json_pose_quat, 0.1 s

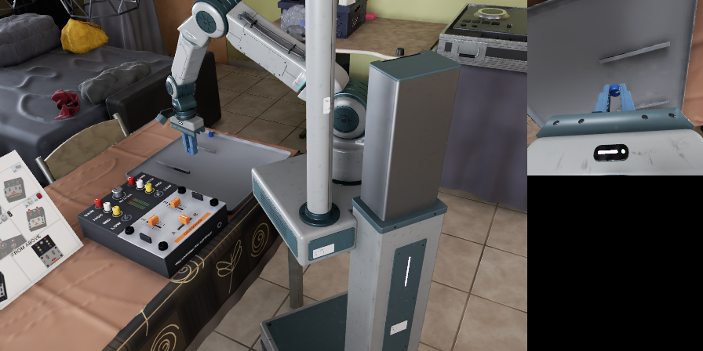R 528 300 70, 1 1 -100, 89 46 1, 16. Base. Camera -800 528 842, 78 -28 -56, -37 -93 -6
{"arm": {"position": [0.528, 0.300, 0.070], "rotation": [0.001, 0.519, 0.855, 0.005], "gripper": 0.016}, "base": [0.000, 0.000, 0.000]}

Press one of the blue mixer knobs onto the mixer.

{"arm": {"position": [0.479, 0.333, 0.084], "rotation": [0.001, 0.545, 0.839, 0.005], "gripper": 0.000}}
